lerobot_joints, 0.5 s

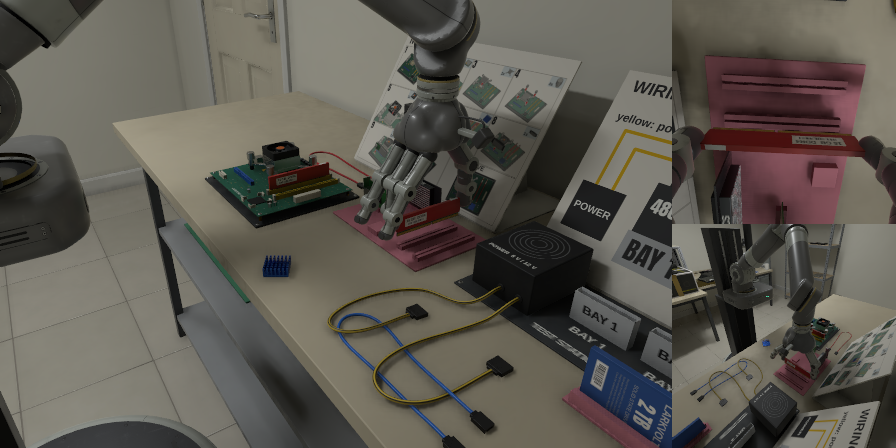R joints -12 49 -46 88 20 70 115, 641 -191 65, 0 0 -100, -100 -3 0, 126, tips 0 -77 176, 30 108 169, 0 72 179, -30 109 170. Torso joints 700. Camera 143 -760 434, 44 76 -47, 86 -51 -2
{"j1.pos": -12.0, "j2.pos": 49.3, "j3.pos": -45.6, "j4.pos": 88.4, "j5.pos": 19.9, "j6.pos": 69.6, "j7.pos": 114.8, "grip.pos": 83, "thumb_x.pos": 0.0, "thumb_y.pos": -77.2, "thumb_z.pos": 176.5, "index_x.pos": 30.3, "index_y.pos": 107.5, "index_z.pos": 169.5, "middle_x.pos": 0.0, "middle_y.pos": 72.3, "middle_z.pos": 178.5, "ring_x.pos": -30.3, "ring_y.pos": 108.7, "ring_z.pos": 169.8, "t1.pos": 700.0}

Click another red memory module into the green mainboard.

{"j1.pos": -23.9, "j2.pos": 39.7, "j3.pos": -50.7, "j4.pos": 95.6, "j5.pos": 13.9, "j6.pos": 72.6, "j7.pos": 120.8, "grip.pos": 73, "thumb_x.pos": 0.0, "thumb_y.pos": -62.8, "thumb_z.pos": 178.5, "index_x.pos": 30.3, "index_y.pos": 95.8, "index_z.pos": 175.7, "middle_x.pos": 0.0, "middle_y.pos": 48.3, "middle_z.pos": 179.5, "ring_x.pos": -30.3, "ring_y.pos": 107.5, "ring_z.pos": 169.7, "t1.pos": 699.9}
